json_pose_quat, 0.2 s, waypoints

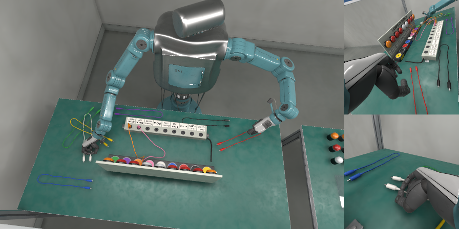R 575 -520 -6, 60 10 -80, 16 -99 0, 0, tips 19 40 103, 20 55 104, 6 43 67. L 371 397 189, -17 -20 -96, -77 64 0, 10, tips 17 -29 106, 17 -65 108, 6 -44 74. Base. Camera 841 -40 1293, -42 -1 -91, -10 99 3
{"right": {"position": [0.575, -0.520, -0.006], "rotation": [0.028, -0.945, -0.078, -0.318], "gripper": 0.000, "thumb": [0.019, 0.040, 0.103], "index": [0.020, 0.055, 0.104], "middle": [0.006, 0.043, 0.067]}, "left": {"position": [0.371, 0.397, 0.189], "rotation": [0.121, 0.418, -0.898, 0.056], "gripper": 0.010, "thumb": [0.017, -0.029, 0.106], "index": [0.017, -0.065, 0.108], "middle": [0.006, -0.044, 0.074]}, "base": [0.000, 0.000, 0.000]}

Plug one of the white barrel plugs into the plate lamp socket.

{"right": {"position": [0.574, -0.519, -0.008], "rotation": [0.029, -0.945, -0.078, -0.317], "thumb": [0.021, 0.059, 0.091], "index": [0.023, 0.037, 0.094], "middle": [0.006, 0.044, 0.065]}, "left": {"thumb": [0.018, -0.029, 0.107]}}
